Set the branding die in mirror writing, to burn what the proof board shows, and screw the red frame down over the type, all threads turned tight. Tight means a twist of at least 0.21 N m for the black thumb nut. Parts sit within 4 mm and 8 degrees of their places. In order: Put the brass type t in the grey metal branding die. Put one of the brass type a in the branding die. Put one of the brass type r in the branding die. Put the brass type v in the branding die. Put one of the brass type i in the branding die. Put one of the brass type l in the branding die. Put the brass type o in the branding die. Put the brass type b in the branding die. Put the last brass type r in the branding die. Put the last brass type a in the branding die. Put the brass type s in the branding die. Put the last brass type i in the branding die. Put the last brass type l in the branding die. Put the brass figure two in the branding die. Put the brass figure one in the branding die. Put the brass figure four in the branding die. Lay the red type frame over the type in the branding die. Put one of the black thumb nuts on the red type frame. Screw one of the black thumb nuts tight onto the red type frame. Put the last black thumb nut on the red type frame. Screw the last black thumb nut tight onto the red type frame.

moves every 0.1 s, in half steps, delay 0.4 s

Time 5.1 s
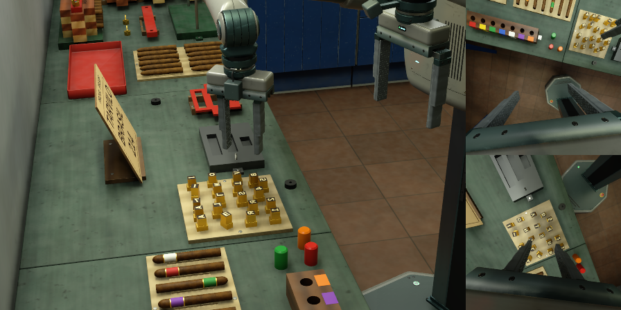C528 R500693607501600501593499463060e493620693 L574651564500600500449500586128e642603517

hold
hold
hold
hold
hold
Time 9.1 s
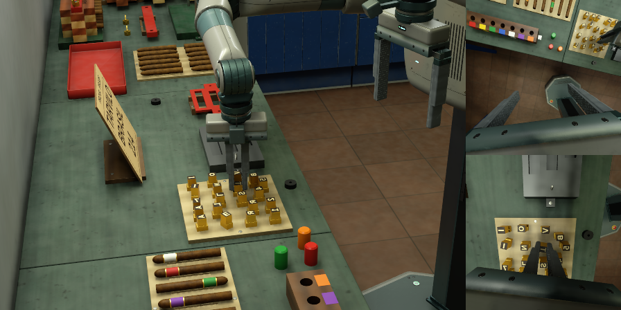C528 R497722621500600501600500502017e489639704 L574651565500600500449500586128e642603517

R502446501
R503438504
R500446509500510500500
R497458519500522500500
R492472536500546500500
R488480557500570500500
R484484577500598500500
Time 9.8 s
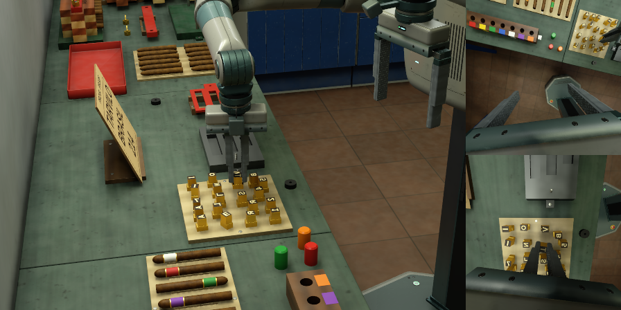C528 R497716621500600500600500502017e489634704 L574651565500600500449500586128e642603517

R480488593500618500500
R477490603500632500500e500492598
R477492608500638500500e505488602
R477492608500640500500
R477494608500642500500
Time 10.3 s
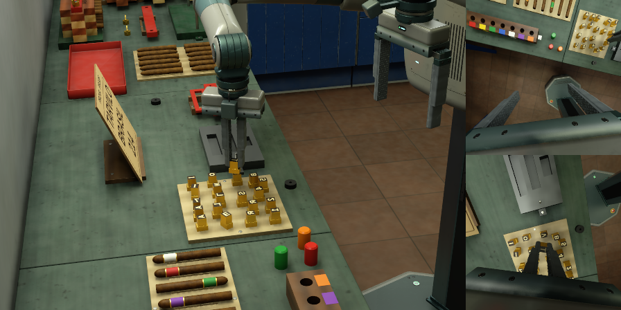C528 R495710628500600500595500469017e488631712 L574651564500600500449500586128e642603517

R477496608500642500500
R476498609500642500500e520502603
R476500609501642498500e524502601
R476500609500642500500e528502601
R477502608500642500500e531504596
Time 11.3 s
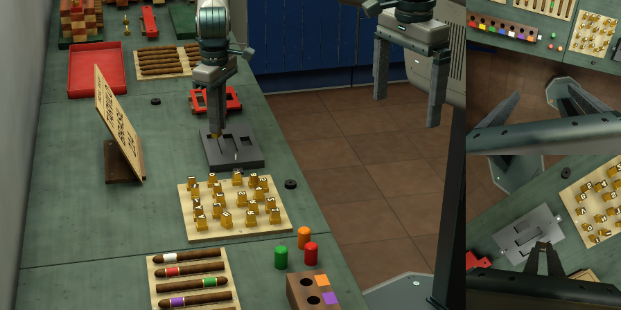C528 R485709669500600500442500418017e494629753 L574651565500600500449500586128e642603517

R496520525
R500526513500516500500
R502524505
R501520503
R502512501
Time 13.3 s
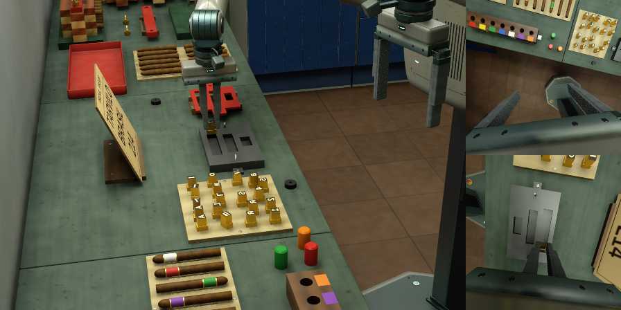C528 R481716686500600500401500483017e499634768 L574651565500600500449500586128e642603517

R502512508
R501512507
R500510504
R501510503
R502510501
R504510500
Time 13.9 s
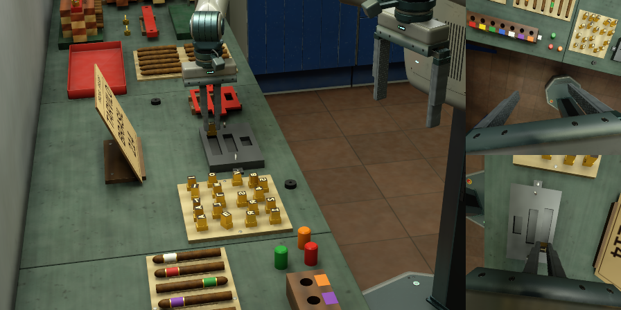C528 R481718687500600500401500483017e500634768 L574651565500600500449500586128e642603517

R504510502
R503510504
R503508504
R503506504
R501502503
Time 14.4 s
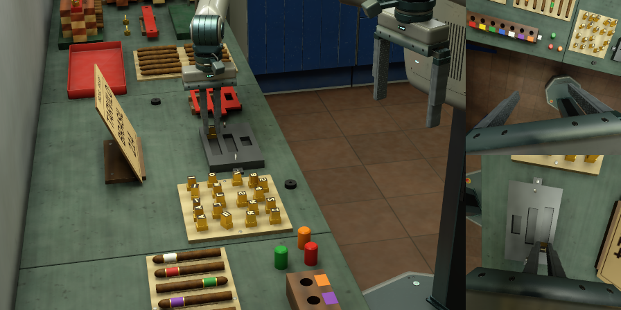C528 R481720687500600500401500483017e500635769 L574651565500600500449500586128e642603517

hold
hold
R502498501
hold
hold
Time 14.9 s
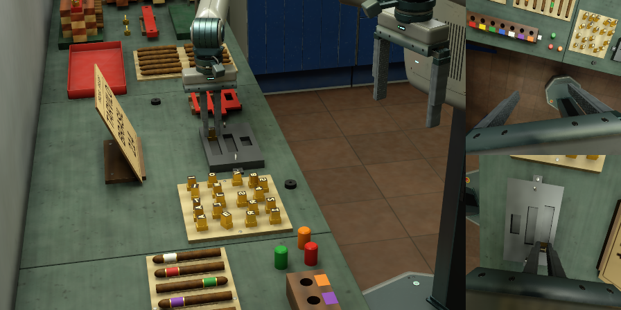C528 R481722688500600500401500483017e500636769 L574651565500600500449500586128e642603517

R502498501500500500510
R502498501500500500509
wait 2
R503490499
R503476499
R503462499
R502452501
R503452495e498476495
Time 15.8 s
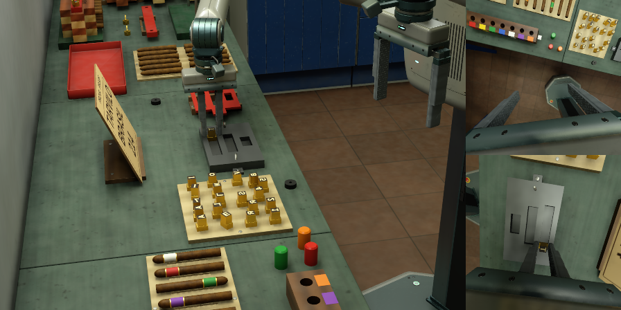C528 R481722688500600500401500483026e500636769 L574651565500600500449500586128e642603517

R502458483
R500466457
R497474428
R494480395
R495484364
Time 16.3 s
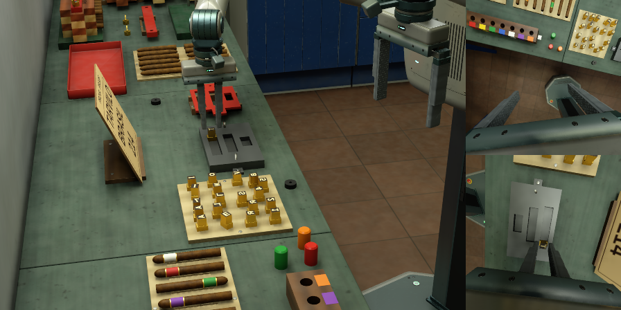C528 R481716688500600500401500483026e500634770 L574651565500600500449500586128e642603517

R495488343e451486345
R495490330
R494492327
R495492325
R493496326
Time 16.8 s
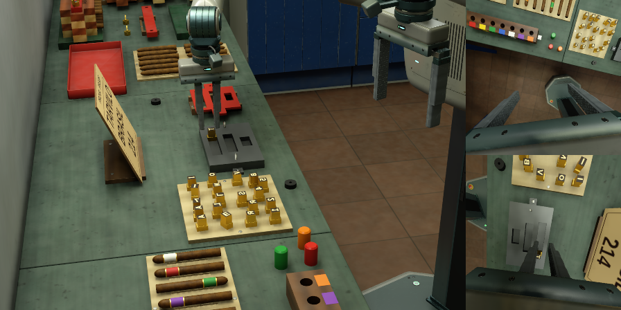C528 R480711673500600500401500483026e494630756 L574651565500600500449500586128e641603517

R493498326
R493500326e510508320
R494504327
R494504336
R495508352
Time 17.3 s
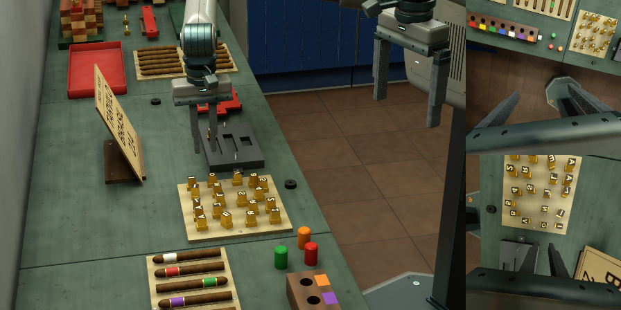C528 R479710640501600501401501483026e488629723 L574651565500600500449500586128e642603517

R495510382
R496516414
R496520448
R497522476
R498518492
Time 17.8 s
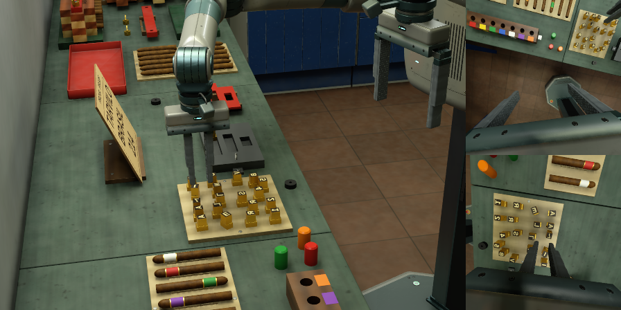C528 R478711606501600501401501483026e492631689 L574651564500600500449500586128e642603517

hold
hold
hold
hold
hold
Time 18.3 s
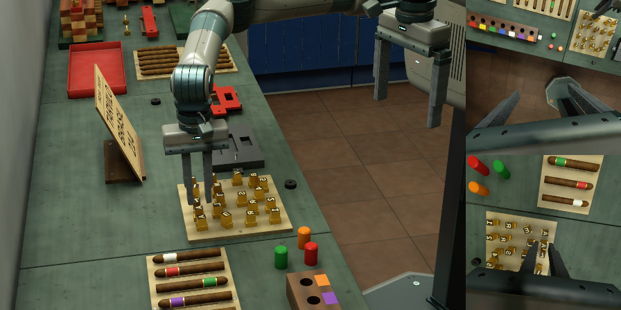C528 R477715595500600500401501483026e496635677 L574651565500600500449500586128e642602517

hold
R499498506
hold
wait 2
R503498504
hold
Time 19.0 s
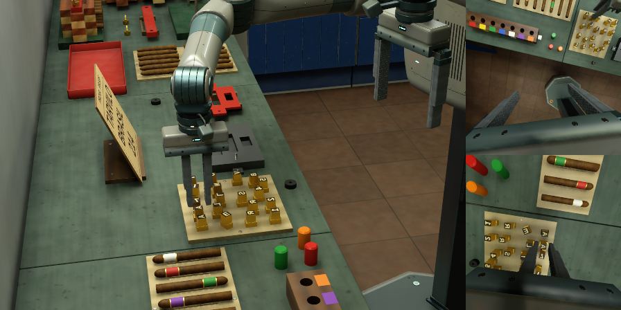C528 R477715595500600500401500483026e496635677 L574651564500600500449500586128e642603517

hold
R501510503500498500500
R501522503
R501534503
R501534503
R503530504
R501520503
R501510503
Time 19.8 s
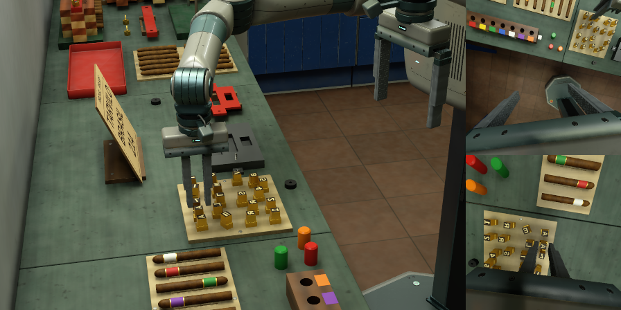C528 R477717595500600500402500483026e496636677 L574651565500600500449500586128e642603517

R501504503
hold
R501500503500500500474
R501498503
hold
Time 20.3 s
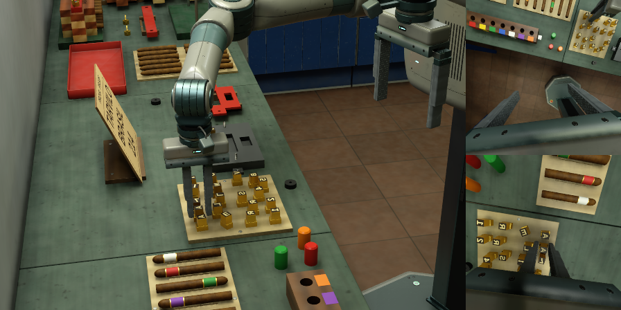C528 R477722595500600500402500482026e496639677 L574651564500600500449500586128e642603517

hold
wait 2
R501482503
R501464503
R501444503
R502436505
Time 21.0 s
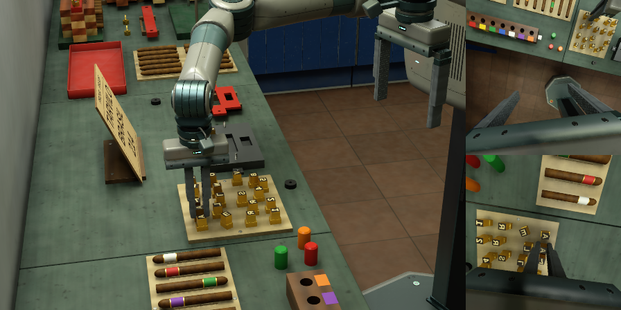C528 R477723595500600500402500482017e496640677 L574651564500600500449500586128e642603517

R502444517
R505458534
R506470566
R507478601
R510484639
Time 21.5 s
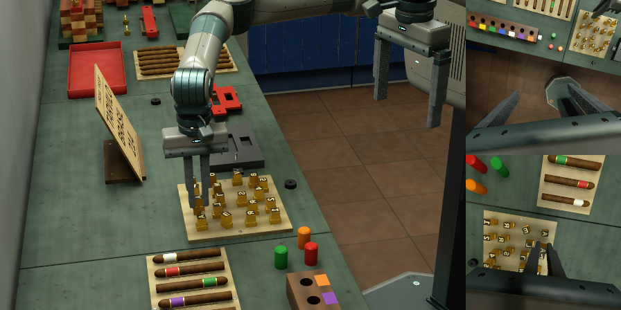C528 R477715595500600500402500482017e496636677 L574651564500600500449500586128e642603517

R513486668e468478659
R515490685
R515492694
R516496696501502498500
R516498696
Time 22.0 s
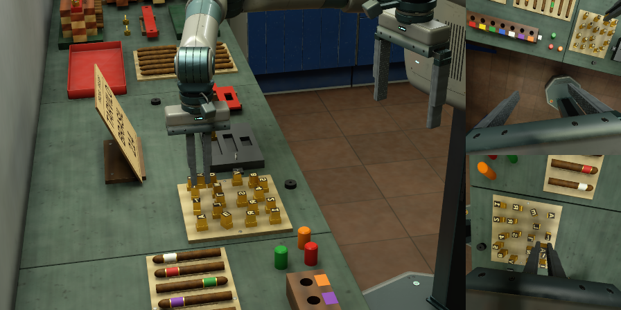C528 R478710611499600500402499482017e491631692 L574651564500600500449500586128e642603517

R516502696
R515502694e536504675
R515506677e543506658
R515508655
R512512618
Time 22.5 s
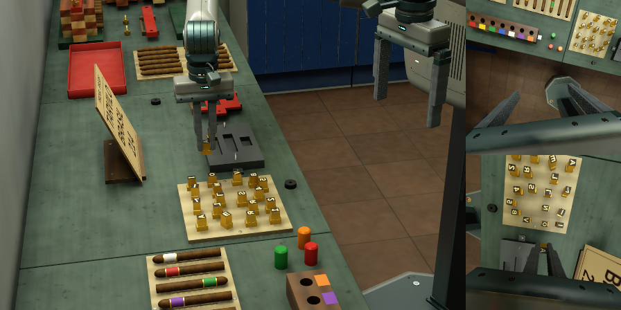C528 R480709648499600499401499483017e488629729 L574651565500600500449500586128e642603517

R509518582
R505526546
R504534522
R502534508
R503530504
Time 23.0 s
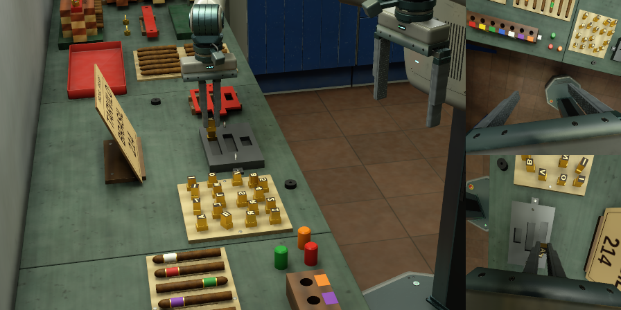C528 R481711679500600499401500483017e496630760 L574651565500600500449500586128e642603517

R502518501
hold
hold
hold
hold
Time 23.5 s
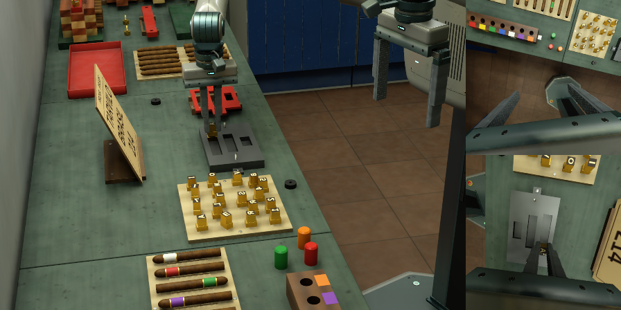C528 R482717683500600500401500483017e498633765 L574651565500600500449500586128e642603517

hold
hold
R504498497
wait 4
R501502503
R502508505500502500500
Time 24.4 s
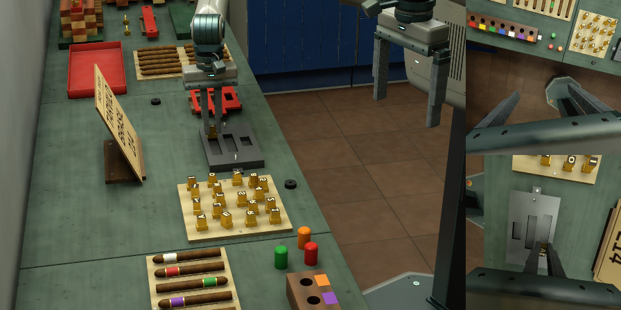C528 R482718682500600500401500483017e498634765 L574651565500600500449500586128e642603517

R499510506
R500510504
R501510503
R504510502
R504510502
R502510501
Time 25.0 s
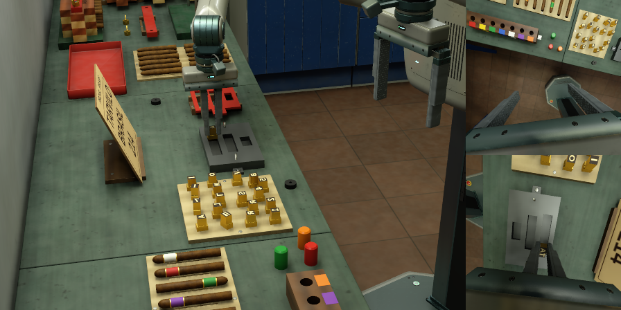C528 R482719683500600500401500484017e498635765 L574651565500600500449500586128e642603517

R502508501
R501506503
hold
hold
hold
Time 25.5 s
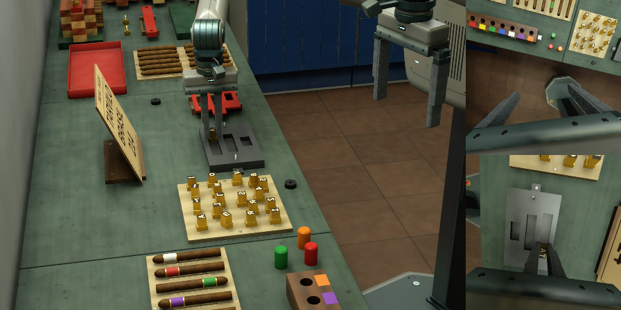C528 R482722683500600500401500484017e498636765 L574651565500600500449500586128e642603517

R502498501500500500510
R502498501500500500509
hold
hold
R502496501
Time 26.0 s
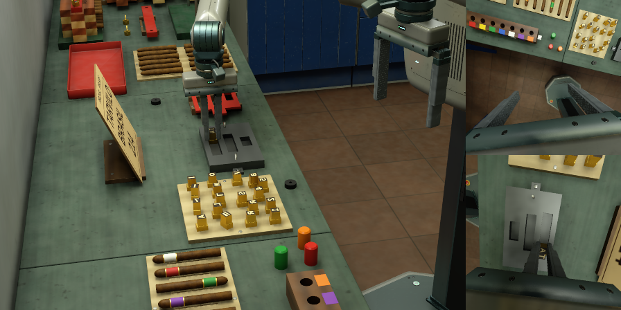C528 R482723683500600500401500484017e498636765 L574651565500600500449500586128e642603517

R502484501
R502468501
R503454499e501474498
R504448497e501472498
R507452488e496474486
R511460472e488482471
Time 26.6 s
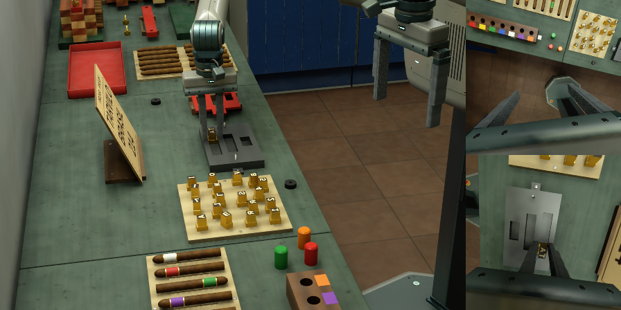C528 R481722683500600500401500484026e498636765 L574651565500600500449500586128e642603517

R518468440
R527476406
R538482368
R546486341e454484347
R550488325
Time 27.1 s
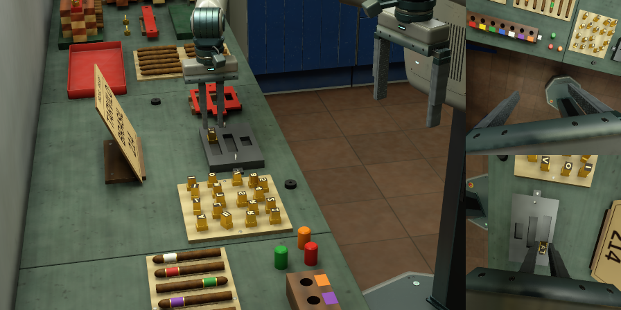C528 R482713681500600500401500484026e498632764 L574651565500600500449500586128e642603517

R554492318
R555494316
R555496314e494498307
R554500313
R554502318
